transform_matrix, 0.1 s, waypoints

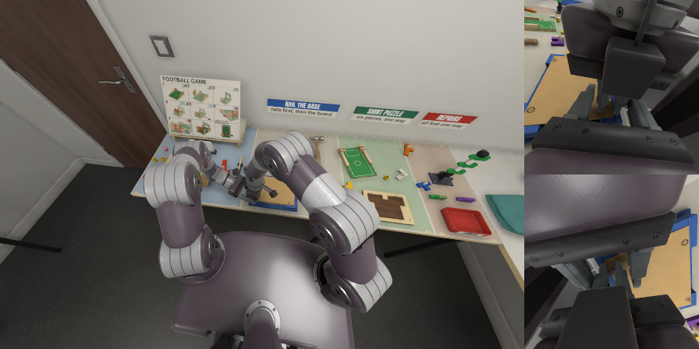R 360 87 48, 0 0 -100, 97 -25 0, 15. L 360 87 66, -23 -91 -35, -97 24 0, 58. Base. Camera 12 11 801, 54 7 -84, 14 -99 0
right matrix: 0.246 0.969 0.002 0.360 0.969 -0.246 0.003 0.087 0.004 0.001 -1.000 0.048; gripper: 0.015
left matrix: -0.087 -0.970 -0.225 0.360 -0.338 0.242 -0.910 0.087 0.937 -0.003 -0.349 0.066; gripper: 0.058
base: 0.000 0.000 0.000

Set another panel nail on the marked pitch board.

right matrix: 0.246 0.969 0.004 0.360 0.969 -0.246 0.004 0.087 0.005 0.003 -1.000 0.068
left matrix: -0.087 -0.971 -0.223 0.366 -0.341 0.239 -0.909 0.118 0.936 -0.003 -0.352 0.076
